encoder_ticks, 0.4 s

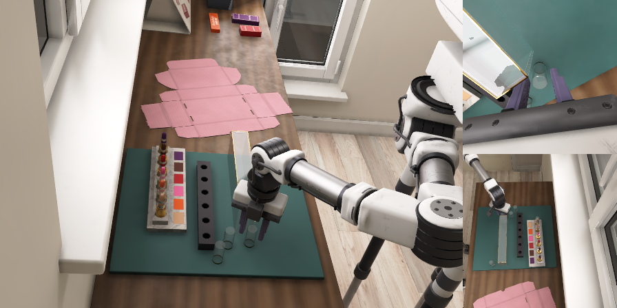R joints -76 100 101 133 91 76 58, 587 73 858, 1 1 -100, -91 41 0, 36. Torso joints 636. Base. Camera 803 848 1723, -14 -76 -63, -99 7 13
1180,3182,3192,3559,3081,2913,2713,36,636,0,0,2048

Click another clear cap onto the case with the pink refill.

1180,3181,3194,3559,3084,2912,2712,0,636,0,0,2048
